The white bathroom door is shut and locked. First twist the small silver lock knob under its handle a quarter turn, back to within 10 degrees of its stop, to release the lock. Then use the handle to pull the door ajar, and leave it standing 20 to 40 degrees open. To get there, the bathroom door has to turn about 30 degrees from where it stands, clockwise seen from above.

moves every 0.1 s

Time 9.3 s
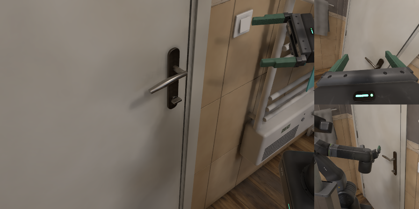C540 R558592417400507500498460592110e622541335

hold
R498503501503499498500
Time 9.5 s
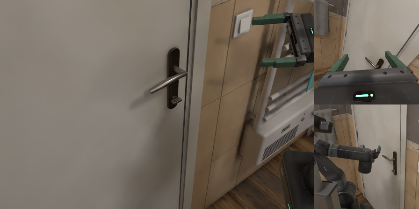C540 R558592417400507500497460592110e622541335

R496508501507499496500
R493513503512498494500
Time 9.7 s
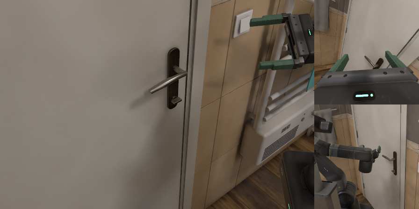C540 R557594417401511500495454589110e624541336

R491517503517497492500
R489521505521496490500
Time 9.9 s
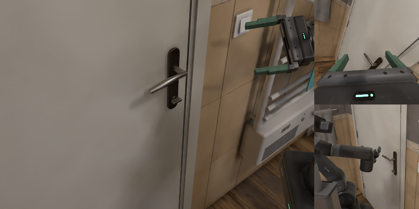C540 R555597418401516499491445583110e627540338

R488525505525496488500
R487528506528495488500
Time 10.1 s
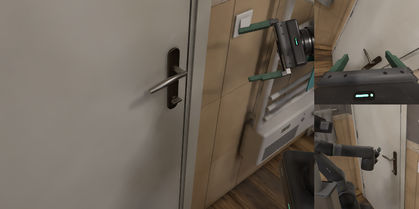C540 R552604419404526500481429567110e631539342

R488528507528494488495
R488528508528494487500
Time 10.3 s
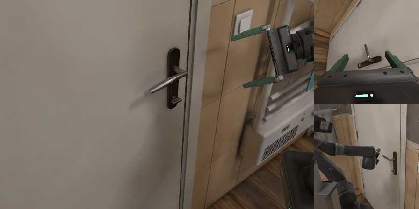C540 R549610421406535502471418550110e634538347

R488528508528494487488
R489528508528494488500
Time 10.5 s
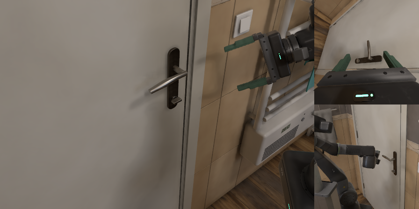C540 R546616423410542506461413530098e637536351

R489527509528494488491
R490527509528493488500
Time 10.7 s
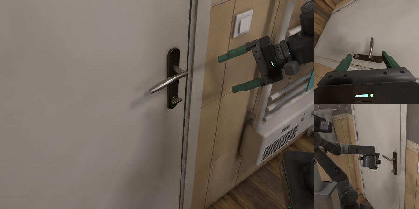C540 R544622425413549511452413508089e638535357

R490526509528493487489
R490526509527493487500
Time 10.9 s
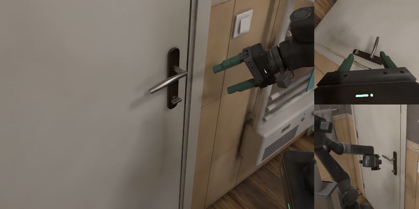C540 R542627427417554517444418487078e638534363

R490524509527492488489
R491524509527492487500
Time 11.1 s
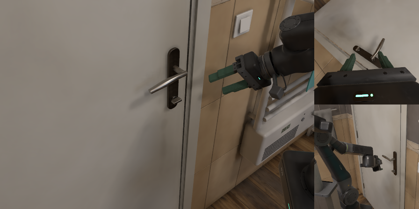C540 R540633429421557523438428468067e635533368

R492524509527493487490
R491522508527493487500
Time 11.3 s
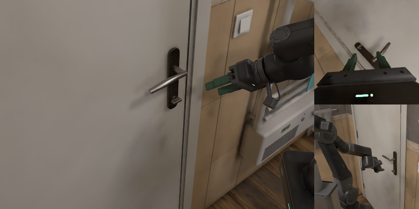C540 R538638431426559531434443451057e631531374

R492521508527493486490
R492520508526493486500
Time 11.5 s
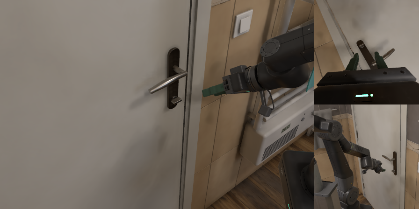C540 R536642432430559539433461437047e625531379

R493519508526493486493
R493518507525493486500
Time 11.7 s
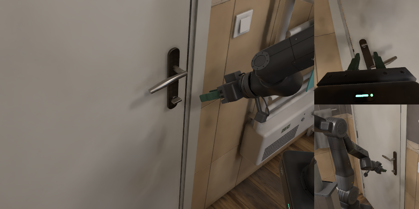C540 R534646434434558547433482428040e617530383

R493517506525493486494
R493516506525494486500
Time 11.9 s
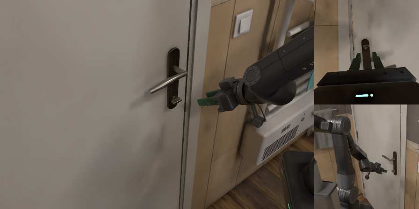C540 R533649435436557552436498424034e607531385

R493515506525494486500
R493513506525494486500
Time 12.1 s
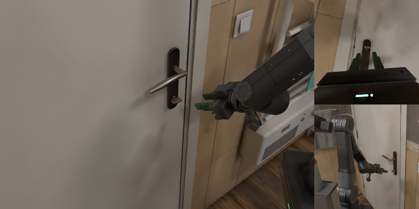C540 R532653436440553560440519422034e596533387

R493512505526494485500
R493512504526494485500
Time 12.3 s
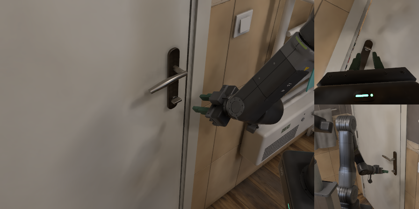C540 R530656438443546568449546427034e584536387

R493512503525494486497
R494511503525494486497
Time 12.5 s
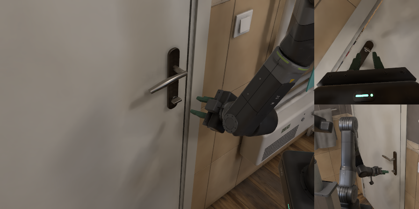C540 R528658438444540572456560433034e571541386

R494510503525494486497
R494510502526494486500
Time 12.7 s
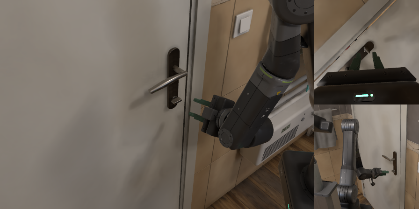C540 R526661439444530577469579447031e560548385

R495509501526494486500
R495508500525495487500
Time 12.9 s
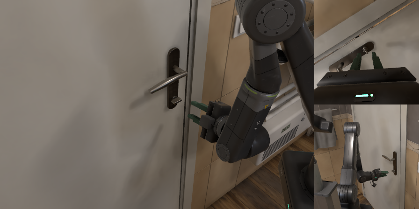C540 R525663439444523579478588459031e549556384

R496506500524495488500
R497504500522496489500
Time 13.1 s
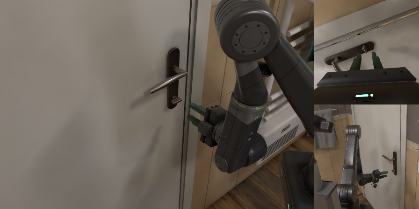C540 R524664439442512580491597479031e540564383

R499501500519497491500
R500500501515497494500
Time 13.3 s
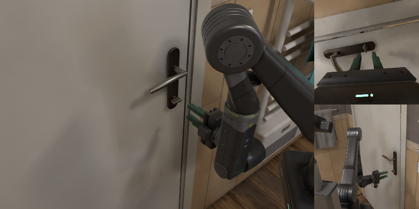C540 R524665439441505580497600492031e534570382

R500499501511498496500
R500498500506499498500
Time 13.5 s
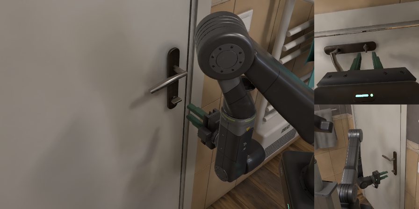C540 R523664440440501580500600499031e531574383

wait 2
R501500500500500500500
hold
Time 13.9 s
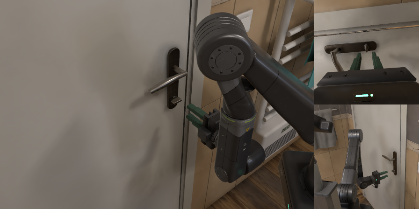C540 R523664439439500580500600500031e531575383

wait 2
R502499501
hold
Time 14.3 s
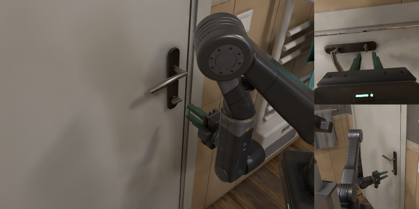C540 R524664440439500580500600500031e531575383

hold
R500499501
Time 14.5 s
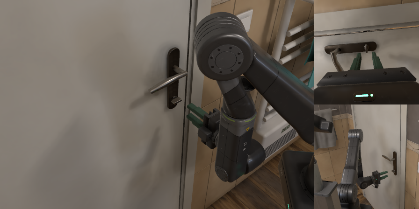C540 R524664440439500580500600500031e531575383

R496499506
R491499513
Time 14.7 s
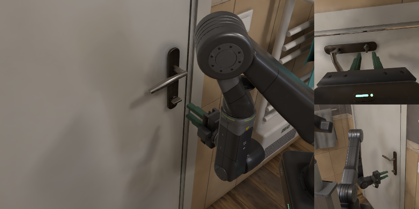C540 R523664441439500580500600500031e531574385

R486499520
R483499523
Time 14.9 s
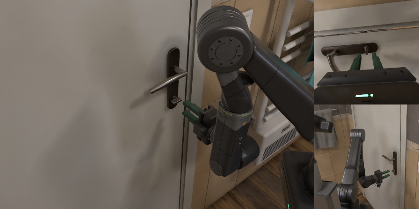C540 R520664445439500580500600500031e532573389

R485499521
R488499517500500500469
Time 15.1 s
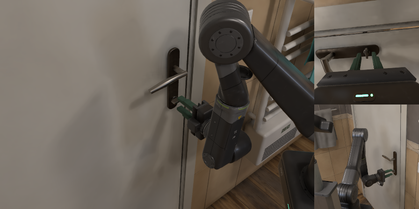C540 R516664450440500580500600500031e534572394

R493500511
R496500506
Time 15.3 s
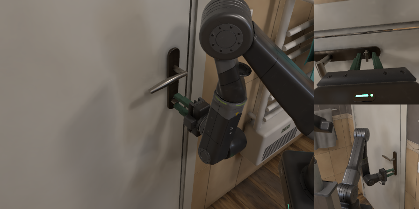C540 R514664453440500580500600500031e534572396

hold
hold
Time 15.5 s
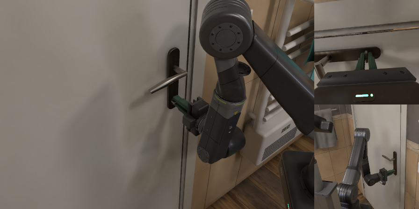C540 R513664453440500580500600500008e535572397

hold
hold
hold
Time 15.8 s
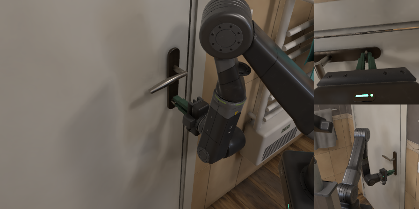C540 R513664453440500580500600500008e535572397

R501500500495500506500
R501500500490500514500
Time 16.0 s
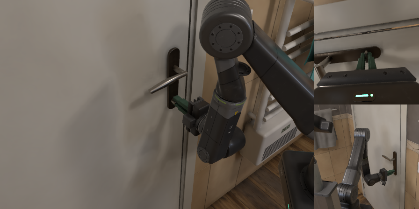C540 R513664453440500580494600495008e535572397

R501500500483500523500
R501500500476500531500
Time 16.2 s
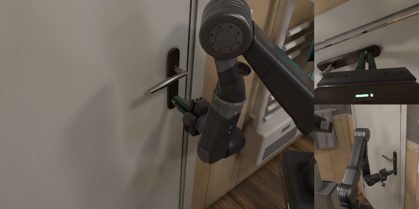C540 R513664453440500580481597485008e534572397

R501500500472500537500
R501500500470500540500
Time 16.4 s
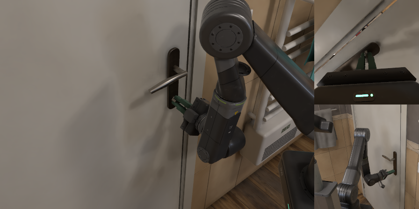C540 R513664453439500580450577462008e535572397

R501499500470500540500
R501499500471500538500
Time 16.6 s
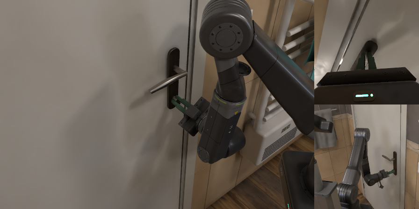C540 R513664453439500580431549447008e535572397

R501499500475500534500
R501499500479500528500
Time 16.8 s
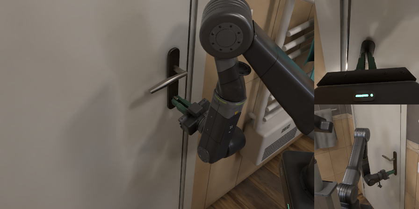C540 R513664453439500579422521441008e535571397

R501499500486500520500
R501499500491500512540
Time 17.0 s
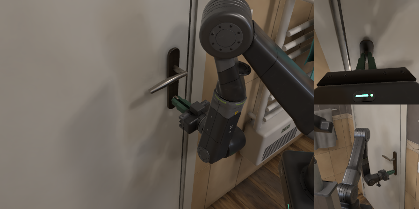C540 R513664453439500579421506439008e535571397

R501499499496500506540
R501499499499501502540
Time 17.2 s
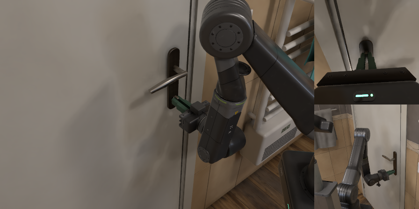C540 R513664453439500579421502439008e535571397

R501499500500501500540
R501500500500500500539
